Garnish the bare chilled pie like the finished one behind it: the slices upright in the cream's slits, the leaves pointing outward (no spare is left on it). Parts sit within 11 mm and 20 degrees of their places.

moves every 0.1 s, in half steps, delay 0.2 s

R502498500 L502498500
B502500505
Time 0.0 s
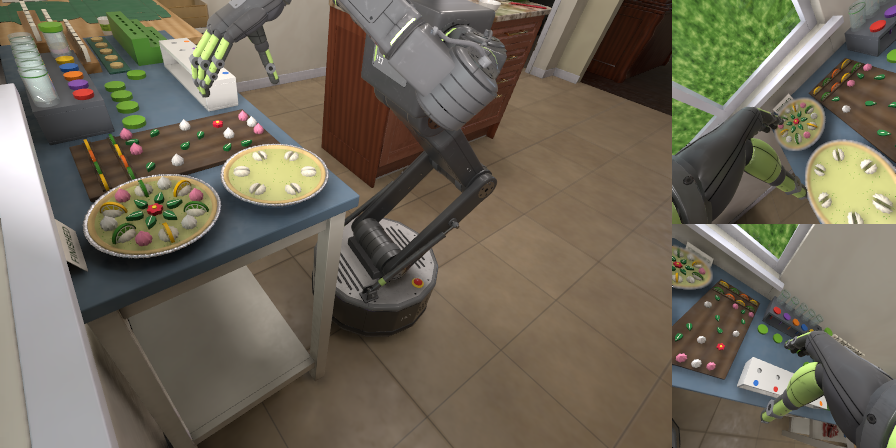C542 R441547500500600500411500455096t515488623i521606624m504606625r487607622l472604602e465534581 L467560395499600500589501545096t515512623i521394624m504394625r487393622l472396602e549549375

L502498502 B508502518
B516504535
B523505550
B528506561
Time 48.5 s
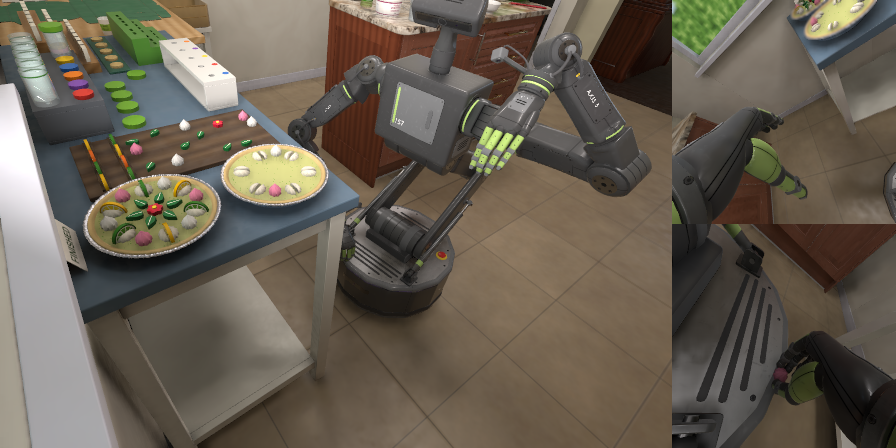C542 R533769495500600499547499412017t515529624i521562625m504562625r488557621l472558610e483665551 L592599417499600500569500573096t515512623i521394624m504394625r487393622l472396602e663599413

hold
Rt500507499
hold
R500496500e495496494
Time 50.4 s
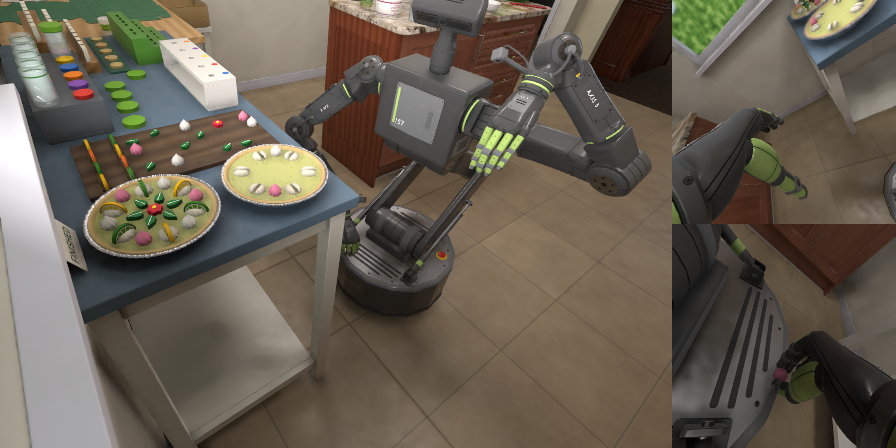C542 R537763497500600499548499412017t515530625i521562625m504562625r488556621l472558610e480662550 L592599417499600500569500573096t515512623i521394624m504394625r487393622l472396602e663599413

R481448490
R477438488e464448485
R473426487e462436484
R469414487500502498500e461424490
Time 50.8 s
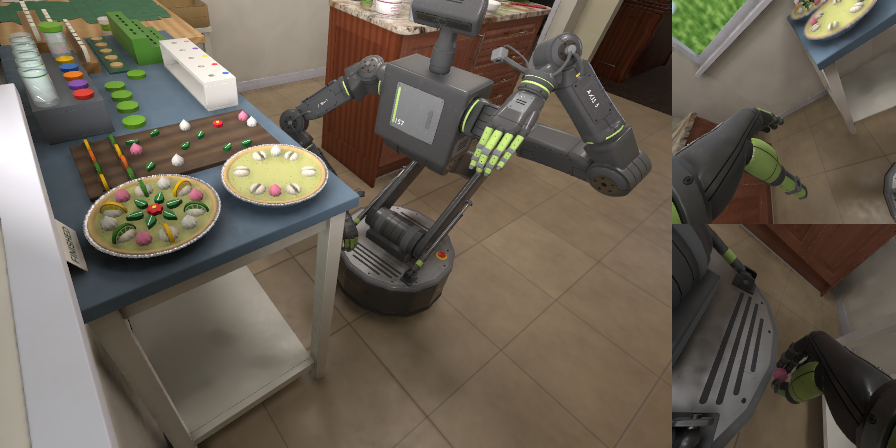C542 R533754495500600499548499412017t515530625i521562625m504562625r488556621l472558610e475656549 L592599417499600500569500573096t515512623i521394624m504394625r487393622l472396602e663599413

R465404487e462418504
R461396488e465414517
R457386490502500500500e469408531
R453380492e474402543
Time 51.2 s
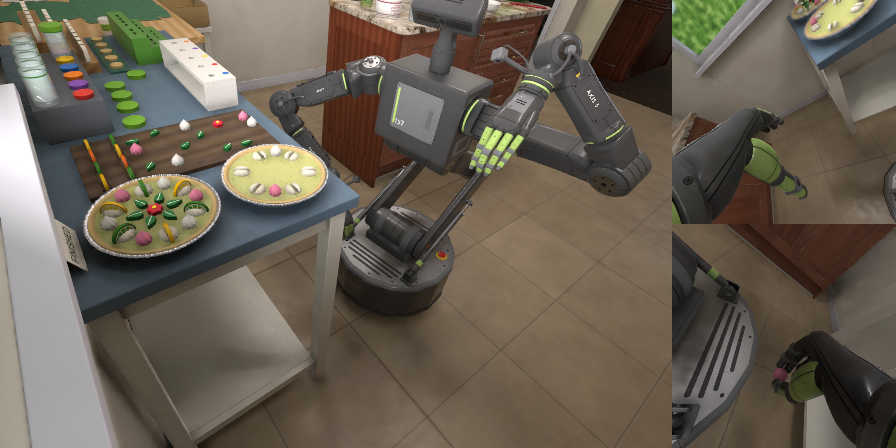C542 R526734493501600498547498412017t515530625i521562625m504562625r488556621l472558610e467640548 L592599417499600500569500573096t515512623i521394624m504394625r487393622l472396602e663599413

R451374495e483398552
R451372497500502498500e491392553
R454382498e503398548
R458394502e511410547
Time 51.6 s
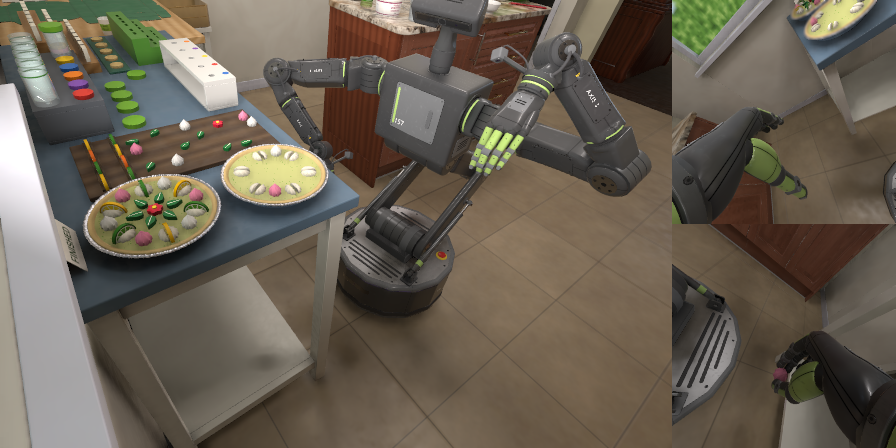C542 R516707491501600498546498411017t515530625i521562625m504562625r488556621l472558610e462619558 L592599417499600500569500573096t515512623i521394624m504394625r487393622l472396602e663599413

R458398502e517422551
R458400504e520446566
R458400504e522486578
R458398506502500498500e522520580
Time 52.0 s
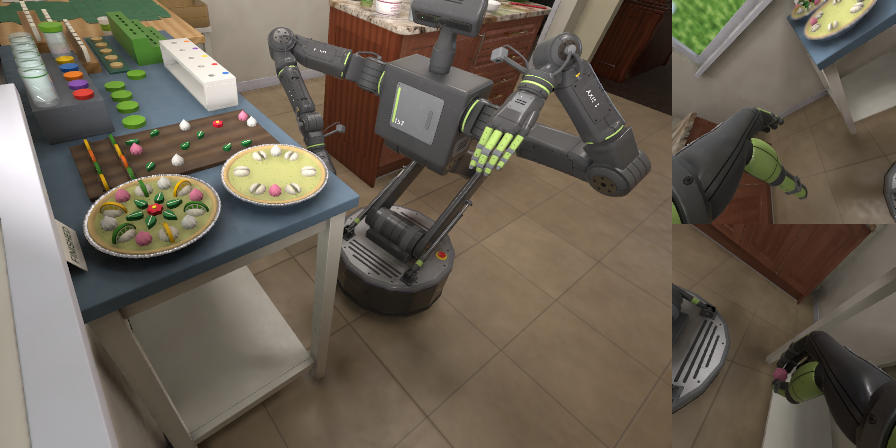C542 R506683492500600498545498411017t515530625i521562625m504562625r488556621l472558610e464599570 L592599417499600500569500573096t515512623i521394624m504394625r487393622l472396602e662599413

R455396510e521532570
R457402510
R461412510
R467426507
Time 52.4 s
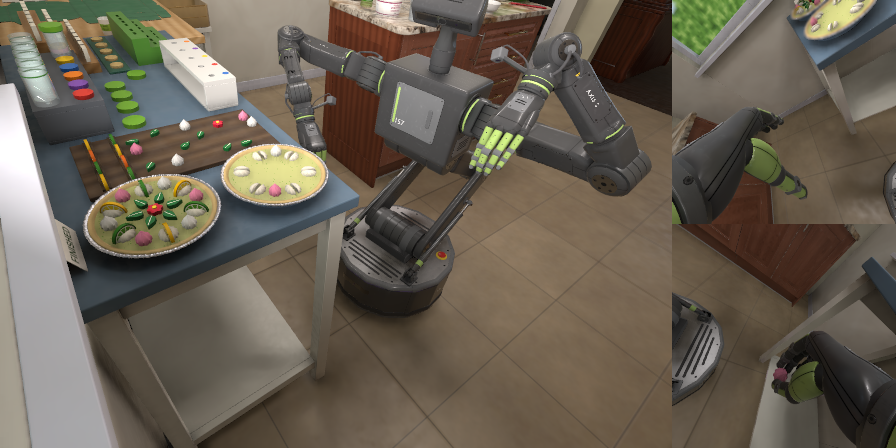C542 R496661494501600498545498411017t515530625i521562625m504562625r488556621l472558610e469601587 L592599417499600500569500573096t515512623i521394624m504394625r487393622l472396602e663599413

R474442504
R482460504
R488476501
R494488501
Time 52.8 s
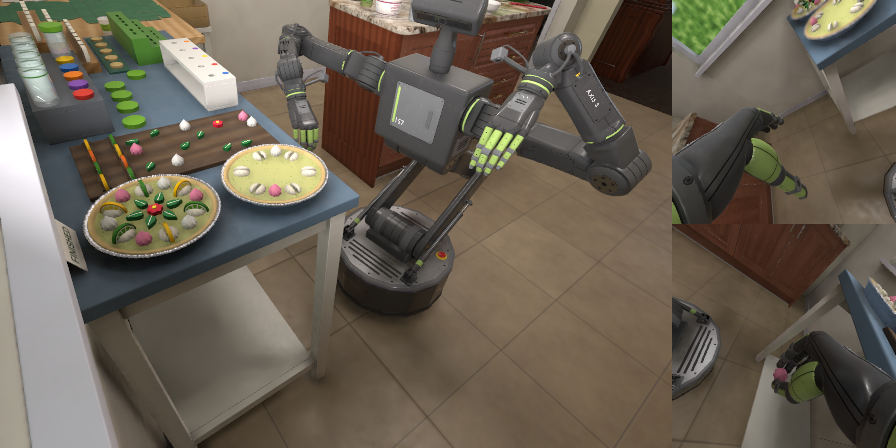C542 R490646496501600498545498411017t515530625i521562625m504562625r488556621l472558610e471600592 L592599417499600500569500573096t515512623i521394624m504394625r487393622l472396602e663599413

hold
hold
hold
R498498500 L500496500
R498490500e502486500 L500490500
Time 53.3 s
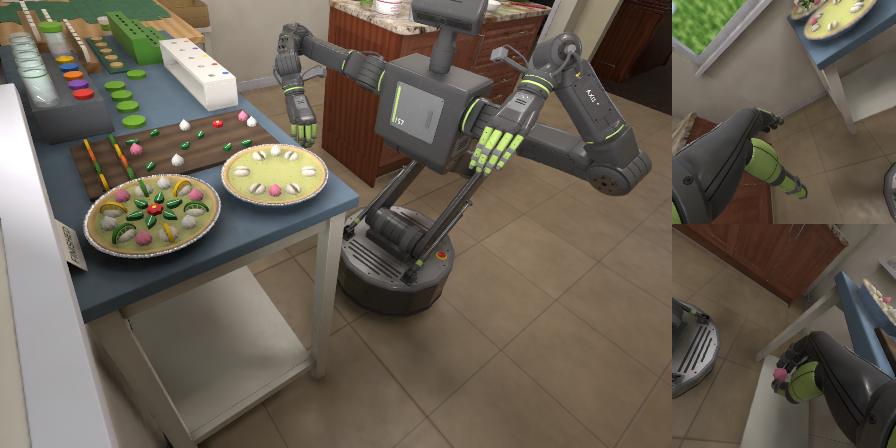C542 R489643496501600499545498411017t515530625i521562625m504562625r488556621l472558610e471600592 L592599417499600500569500573096t515512623i521394624m504394625r487393622l472396602e663599413

R500478498e500476500 L498480498e498482500
R500468498e500470498 L500468498e500470500
R500462500e500464500 L500458500e498462498
R500452500e500460500 L500450500e494456497
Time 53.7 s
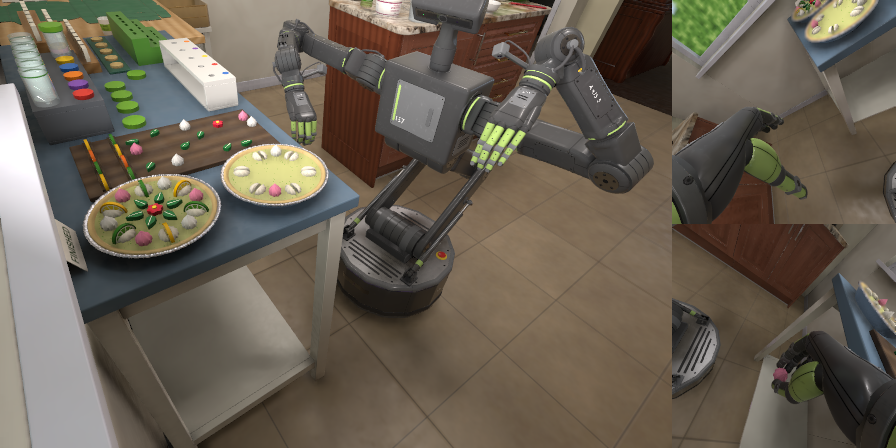C542 R489640496501600499545498410017t515530625i521562625m504562625r488556621l472558610e472597592 L592596417500600500569500573096t515512623i521394624m504394625r487393622l472396602e662597413

R500452500e500460500 L498452500e496456496
R498456500e500458500 L498456500e498458498
R498458500e500458500 L500458500e500460500
R500462500e500460500 L500462500e502462502
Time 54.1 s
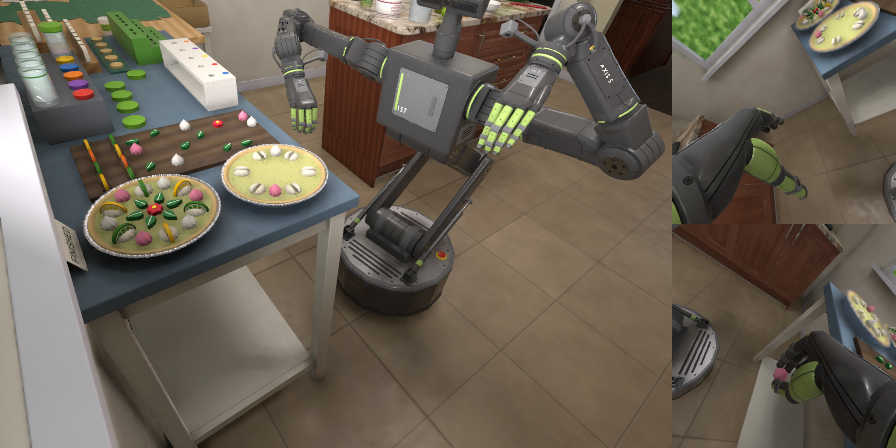C542 R489630496501600499545498410017t515530625i521562625m504562625r488556621l472558610e472589592 L592585417499600500569500573096t515512623i521394624m504394625r487393622l472396602e661588412

R500462500e500462500 L500462500e500462500
R500462500e500462500 L500462500e502462500
R500460500e500458500 L498460498e502458502
R500458500e500458500 L498458498e502458500
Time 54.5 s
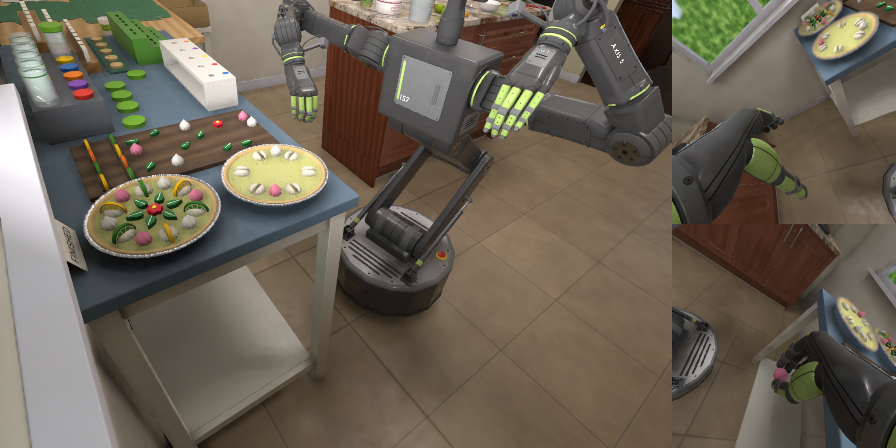C542 R489621496501600499545498410017t515530625i521562625m504562625r488556621l472558610e472580592 L592577417500600500569500573096t515512623i521394624m504394625r487393622l472396602e661579412

R500454500e500456498 L500452500e498456500
R500458500e500460500 L500458500e498460500
R500464500t499507498m500496498e500464500 L500464500e500464500
R500464500e500464500 L500464500e502464500
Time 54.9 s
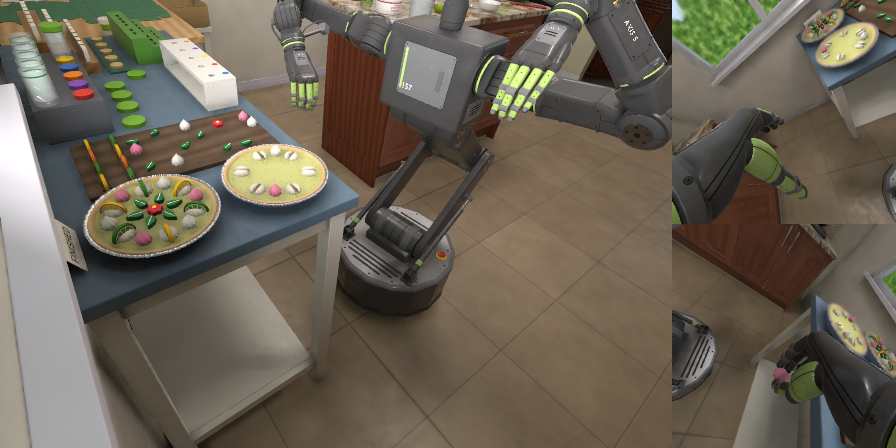C542 R489612496501600499545499410017t515530625i521562625m504562625r488556621l472558610e472570592 L592567417499600500569500573096t515512623i521394624m504394625r487393622l472396602e661570412

R500460500e500460500 L500460500e500460500
R500458500e500458500 L500458500e502458500
R500456500e500456500 L500456500e502456502
R500456500e500458500 L500456500e500458500
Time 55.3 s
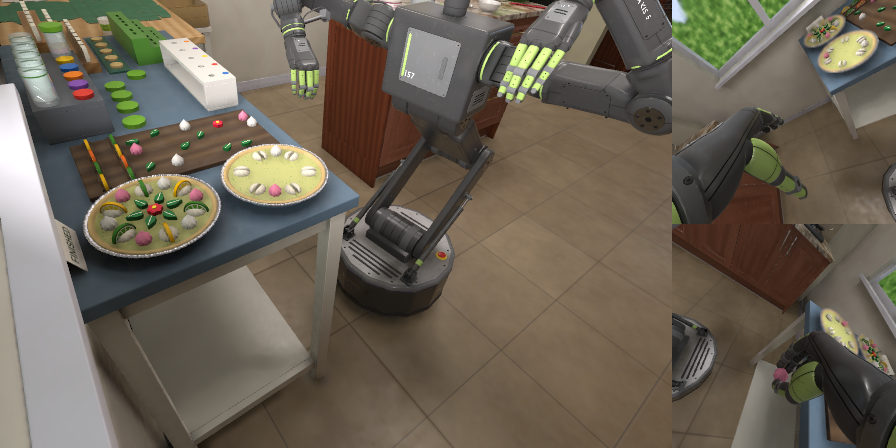C542 R489604496501600499545498410017t515529624i521561625m504561625r488556621l472558610e472562592 L592559417500600500569500573096t515512623i521394624m504394625r487393622l472396602e661562412

R500462500e500460500 L500462502e502462500
R498472500e500462500 L500472502e509466505
R500482500e500474500 L500482500e509478505
hold
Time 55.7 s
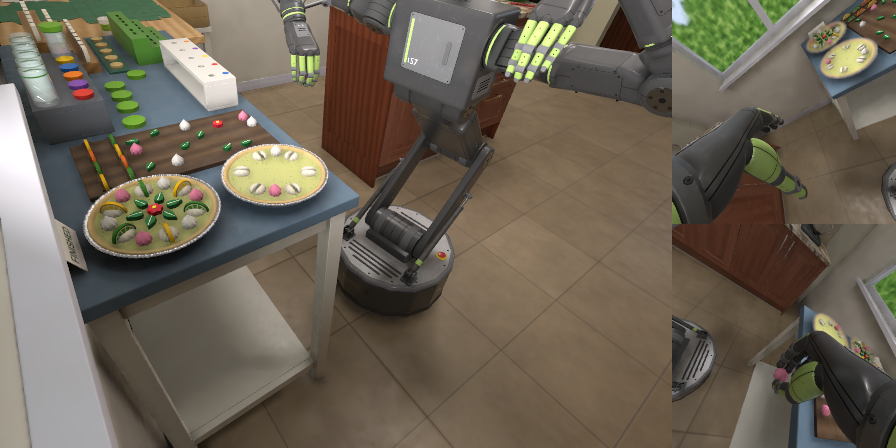C542 R489595496501600499545499410017t515529624i521561625m504561625r488556621l472558610e472553592 L592551417499600500569500573096t515512623i521394624m504394625r487393622l472396602e661552412

L500496500
hold
hold
hold
